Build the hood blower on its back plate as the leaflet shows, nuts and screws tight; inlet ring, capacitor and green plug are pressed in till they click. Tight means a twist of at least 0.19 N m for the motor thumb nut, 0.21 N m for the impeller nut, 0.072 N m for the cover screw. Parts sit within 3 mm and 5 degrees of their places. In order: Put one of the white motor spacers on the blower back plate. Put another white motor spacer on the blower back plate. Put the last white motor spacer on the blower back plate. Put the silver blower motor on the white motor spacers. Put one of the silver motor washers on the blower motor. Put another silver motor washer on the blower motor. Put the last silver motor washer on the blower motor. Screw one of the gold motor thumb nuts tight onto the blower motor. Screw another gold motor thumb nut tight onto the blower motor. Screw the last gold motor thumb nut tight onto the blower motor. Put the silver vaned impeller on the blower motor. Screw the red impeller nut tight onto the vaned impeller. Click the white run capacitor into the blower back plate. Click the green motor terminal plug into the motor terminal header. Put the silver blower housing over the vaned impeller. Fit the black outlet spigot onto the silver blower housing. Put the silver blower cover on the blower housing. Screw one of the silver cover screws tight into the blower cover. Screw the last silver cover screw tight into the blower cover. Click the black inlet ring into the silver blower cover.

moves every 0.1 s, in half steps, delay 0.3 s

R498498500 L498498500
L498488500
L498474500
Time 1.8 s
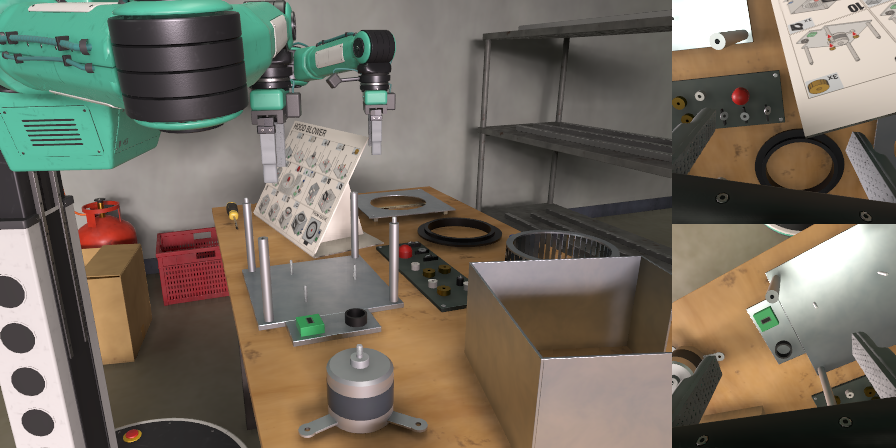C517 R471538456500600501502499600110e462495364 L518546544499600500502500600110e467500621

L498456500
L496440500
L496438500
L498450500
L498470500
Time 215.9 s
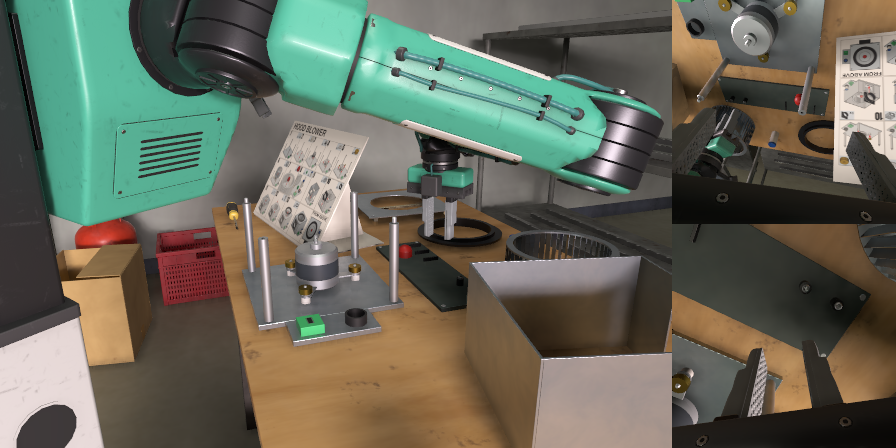C517 R543577483501600500580500440031e566519393 L462522513546588491493514599110e359499564

hold
hold
hold
hold
hold
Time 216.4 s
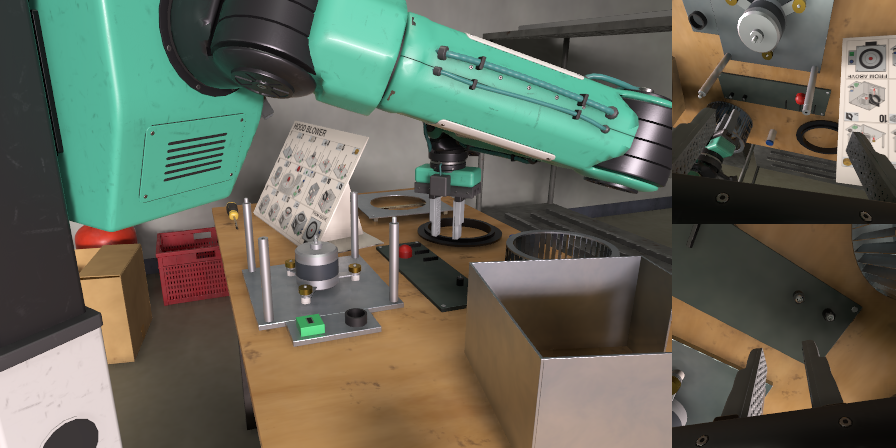C517 R546577483501600500583499444031e575519394 L463522510547588493489514598110e358499554

R514498495500500500540 L493496512502506498500
R533494492500500500540 L486492531504512496500
R551492488500500500540 L476490550506516494500
R565490485500500500540 L469486564509522493500
R581490482500500500533 L464484578511526491500
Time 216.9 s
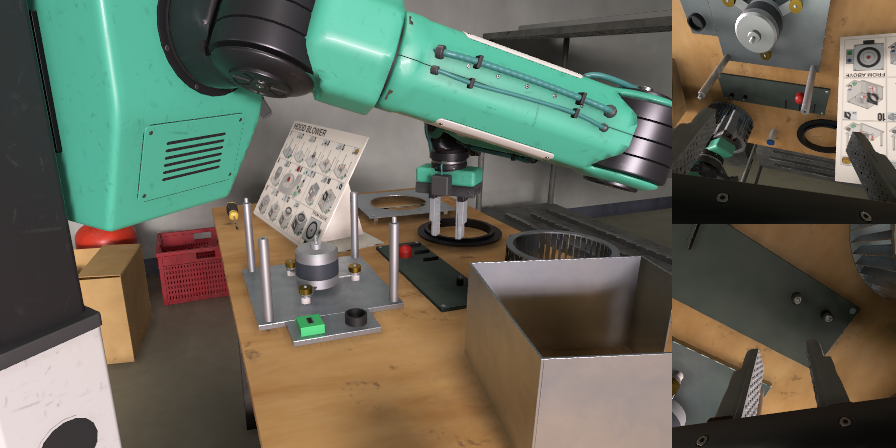C517 R547577483501600500583499444047e575519394 L462522512547588492492513599110e357499554

R592490480 L464484584511528491500
R596490479500500502500 L462484588511530491500
R598490479 L462484590511532489500
R596490479 L462484590513530489500
R594488479 L462484588513530489500
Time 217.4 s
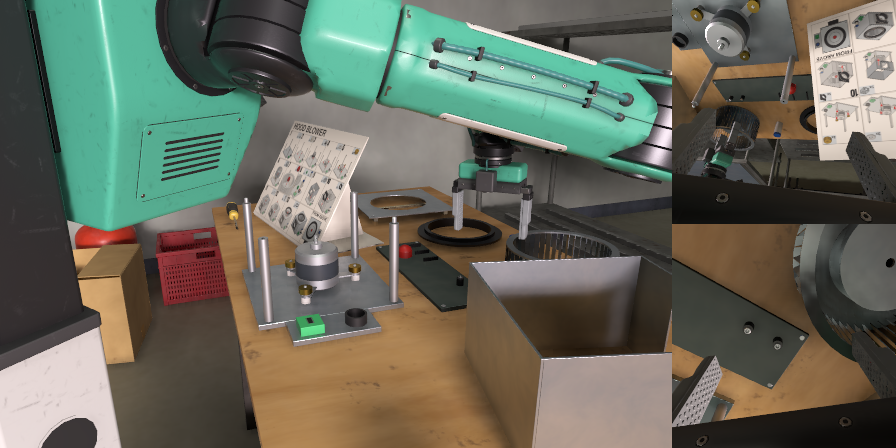C517 R568574479501600500583499444110e576515387 L454518532551585488514505599110e339498548

R585488482 L460482587513530491500
R571492485 L460484587511530491500e486494493
R547504489500500500500 L464484580511528491500
R523514494 L469486570511524493500
R506512496 L474490554508520495500
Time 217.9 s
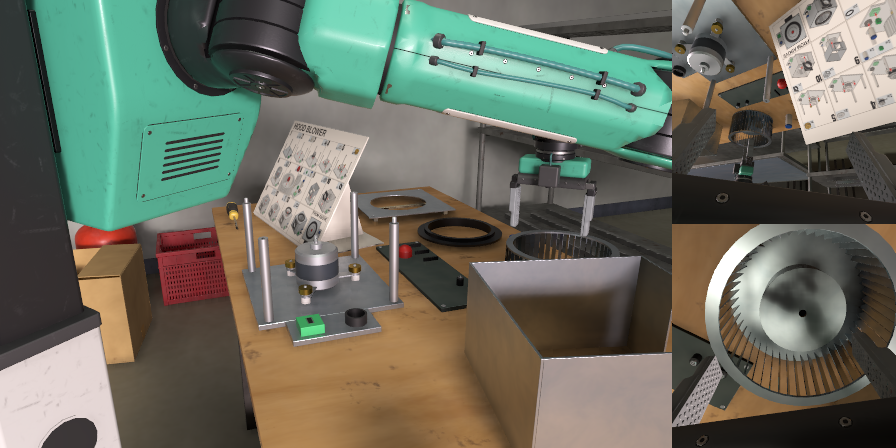C517 R592572474500600500583500444110e577511382 L444514555555582481541493591110e329498543

L481492537506514494500
R500498498 L491494519
L496496506502502500500
hold
hold
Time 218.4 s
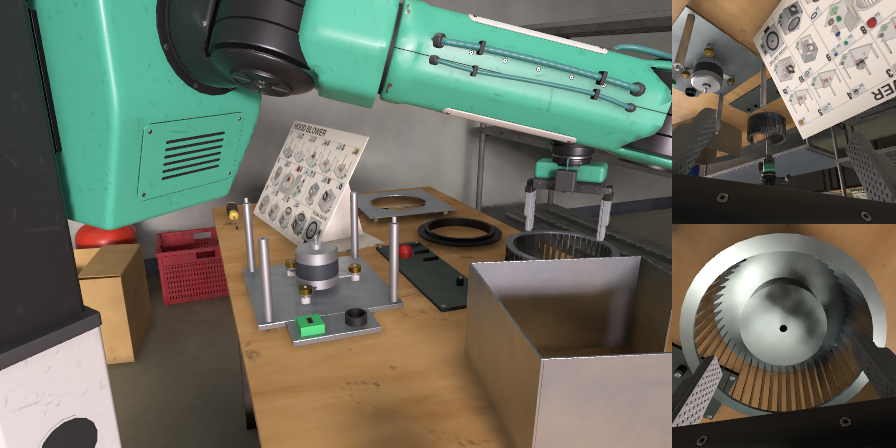C517 R597574474500600500583500444110e577511382 L437512571556579476557484581110e328497543

R494514498
R492532497
R494558496
R498574498
R498576498
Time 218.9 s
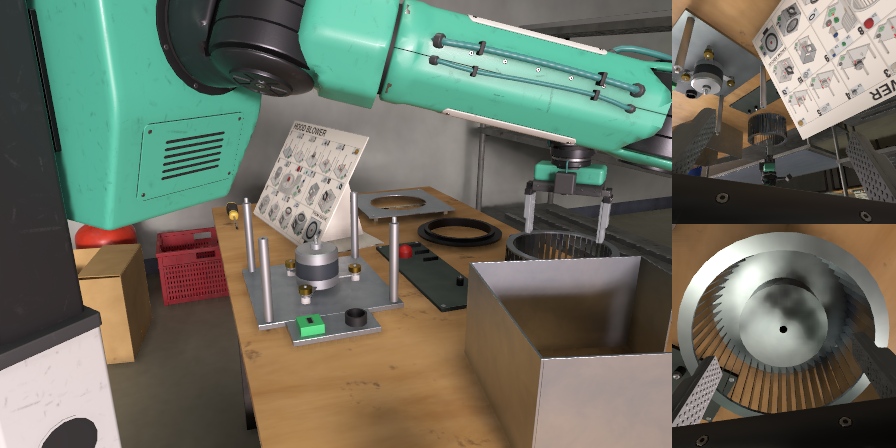C517 R596577473500600500583500444110e577511382 L437512571556580476557484581110e329497543

R498568498
R498550498
R498534498
R500516498
hold
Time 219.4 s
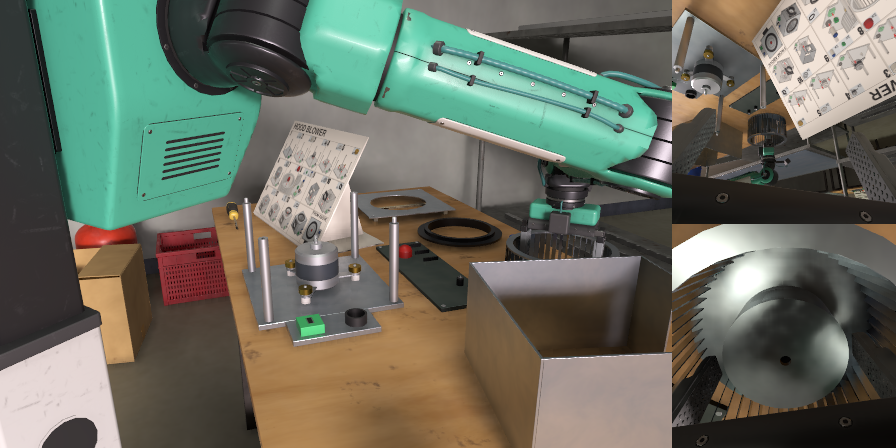C517 R596595473500600500583500444110e575518384 L437512571556580476557484581110e329497543

hold
hold
R498498498500500500492
hold
R498498500500500500492
hold
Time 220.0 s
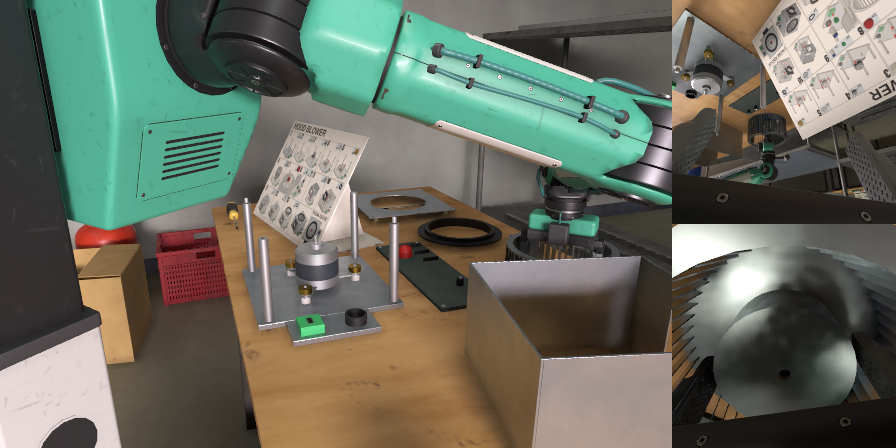C517 R596598473500600500583500444110e575520385 L437512571556580476557484581110e328497543

R500498500500500500492
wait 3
R498498498
R498496498
R498482498
R496462498
R484438501
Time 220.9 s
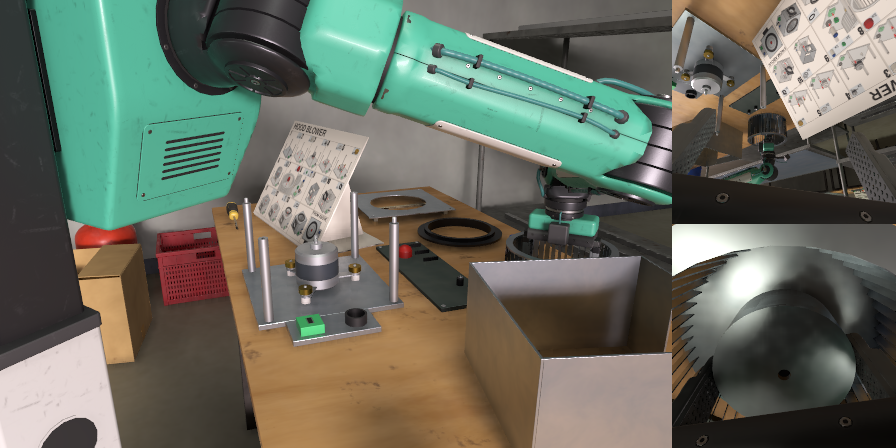C517 R596598473500600500583500444100e575520385 L437512571556580476557484581110e329497543

R466422504
R441420510
R419428512e508476505
R407432513 L498500498
R405434513
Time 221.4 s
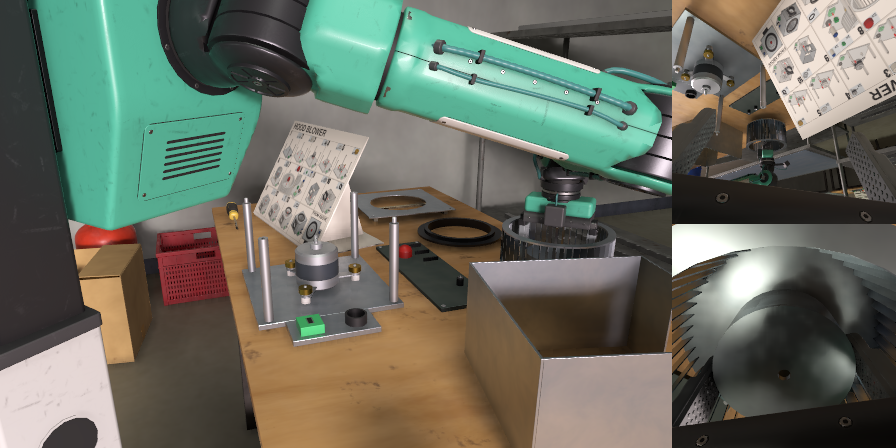C517 R593588474500600500583500444100e576516383 L437512571556580476557484581110e328497543

R405434513
R405434513
R405432515
R405434515
R405432513
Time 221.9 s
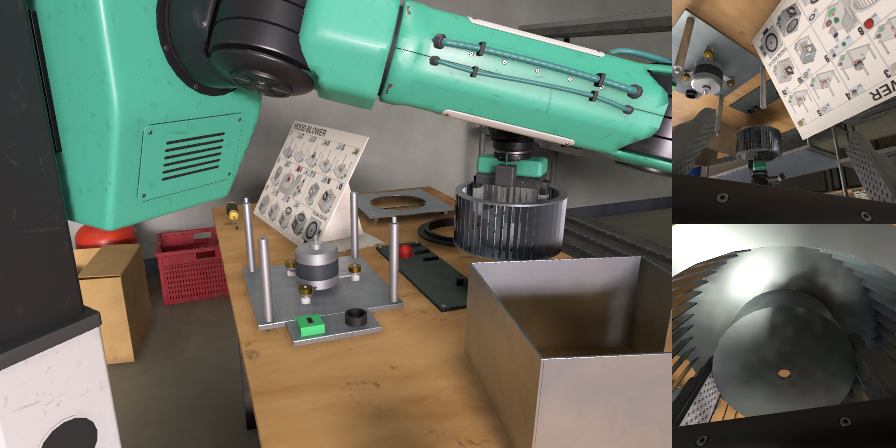C517 R570570477500600500583500444100e577512384 L437512571556580476557484581110e328497543

R405434513
R403434513
R403434515500500500500e495482566
R405432515e497458570
R405432515e497438572
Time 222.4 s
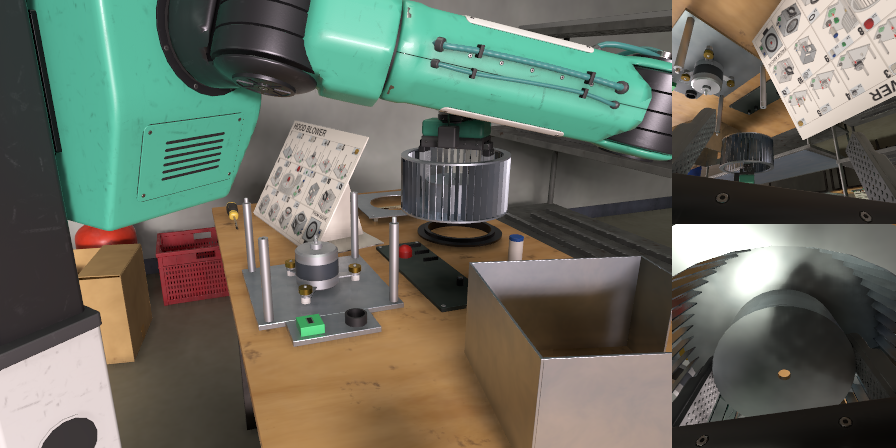C517 R545554481500600500583500444100e577510394 L437512571556580476557484581110e328497543

R405434513e491438576
R405432513e487432575
R405432513e481432577
R405432513e472432580
R405434513e469424574
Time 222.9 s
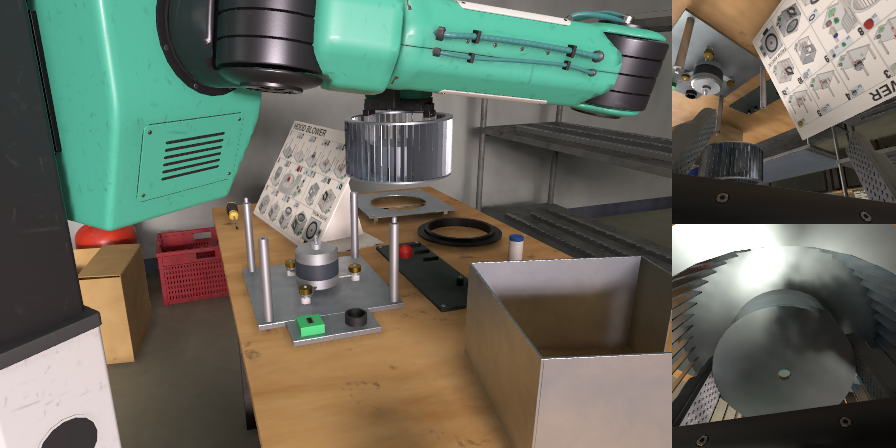C517 R520537485500600500583499444100e576499412 L437512571556580476557484581110e328497543

R407440513e461434575
R411470512502500500500e459466571
R419510510e461494563
R452560505
R482592501
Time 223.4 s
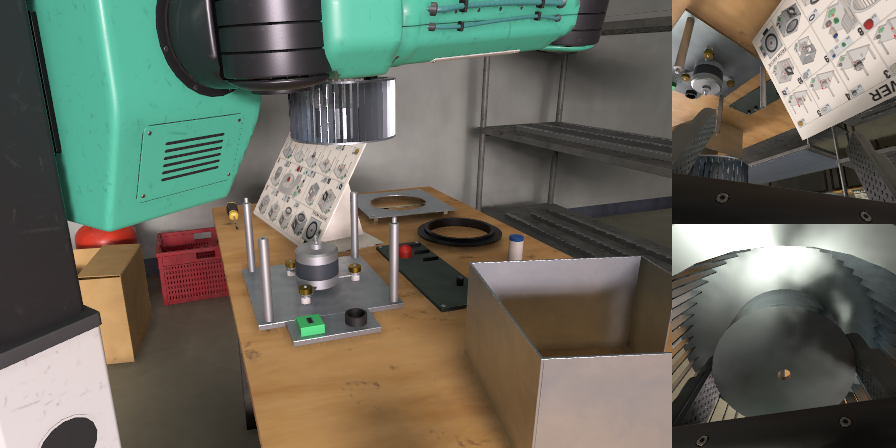C517 R496521488500600499583499444100e568480432 L437512571556580476557484581110e328497543

R500608496
R502610494
R502610496
R500610496
R500602496
